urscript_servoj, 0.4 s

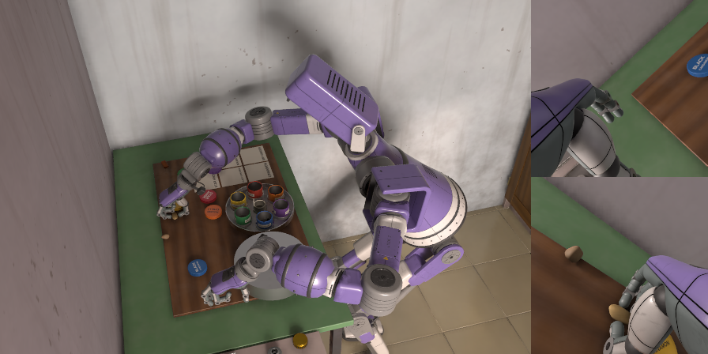R joints 108 33 -78 76 51 -63 47, 691 -152 6, 0 0 -100, 100 2 0, 11, tips 17 27 107, 18 63 108, 7 43 74, -10 40 66. L joints 129 71 -89 107 76 -62 30, 559 301 117, 0 0 -100, -99 17 0, 79, tips 15 1 125, 24 -93 126, 6 -94 126, -10 -40 66. Torso joints 326. Base. Camera 572 1262 1396, -10 -74 -67, -98 18 -5
servoj([1.8905, 0.5770, -1.3654, 1.3238, 0.8934, -1.1001, 0.8137]) # right
rq_move(225) # right
set_thumb([0.017, 0.027, 0.107]) # right
set_index([0.018, 0.063, 0.108]) # right
set_middle([0.007, 0.043, 0.074]) # right
set_ring([-0.010, 0.040, 0.066]) # right
servoj([2.2438, 1.2434, -1.5534, 1.8671, 1.3314, -1.0902, 0.5158]) # left
rq_move(45) # left
set_thumb([0.015, 0.001, 0.125]) # left
set_index([0.024, -0.093, 0.126]) # left
set_middle([0.006, -0.094, 0.126]) # left
set_ring([-0.010, -0.040, 0.066]) # left
set_torso([0.326])
set_base([0.000, 0.000, 0.0000])

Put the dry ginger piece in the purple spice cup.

servoj([1.8911, 0.5781, -1.3651, 1.3256, 0.8939, -1.1009, 0.8131]) # right
rq_move(241) # right
set_thumb([0.017, 0.031, 0.107]) # right
set_index([0.018, 0.059, 0.108]) # right
set_middle([0.007, 0.044, 0.073]) # right
